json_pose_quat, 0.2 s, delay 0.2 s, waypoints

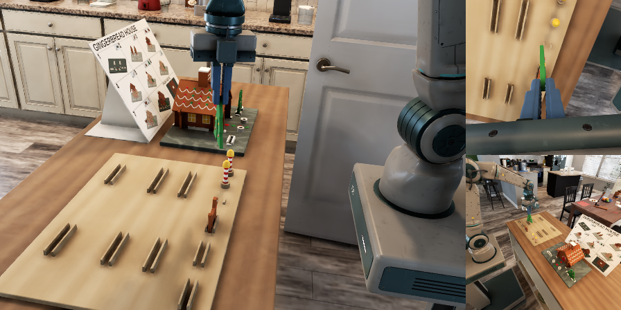R 481 70 256, 0 0 -100, -93 -36 0, 5. Base. Camera 363 773 513, 11 -88 -47, -99 -15 6
{"arm": {"position": [0.481, 0.070, 0.256], "rotation": [0.001, -0.823, 0.568, -0.001], "gripper": 0.005}, "base": [0.000, 0.000, 0.000]}

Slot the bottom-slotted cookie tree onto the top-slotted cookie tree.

{"arm": {"position": [0.483, 0.013, 0.256], "rotation": [-0.003, -0.858, 0.513, 0.000], "gripper": 0.000}}
